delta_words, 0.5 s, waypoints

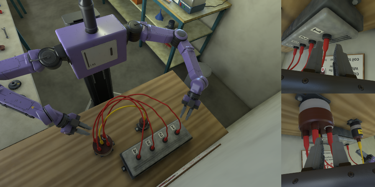R -221 816 266, 71 70 -11, 15 0 99, 20. L 316 838 372, -29 70 -65, 91 0 -41, 24. Base. Camera 988, 6 85 53, 100 -7 0

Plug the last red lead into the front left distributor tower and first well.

R left 48 up 39 away 1 tipaway 0 L right 21 up 37 away 46 tipaway 0 B500500500
